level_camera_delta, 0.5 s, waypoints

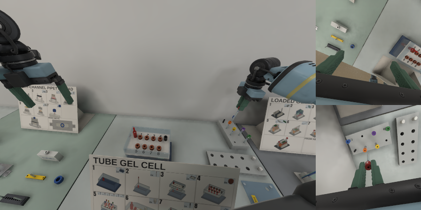R 434 342 436, 1 100 0, -12 0 -99, 14. L -367 206 293, 0 100 0, 99 0 17, 110. Base. Camera 1406, 0 60 80, 100 0 0

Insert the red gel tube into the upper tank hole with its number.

R309480461500500500486 L500500500 B500500500
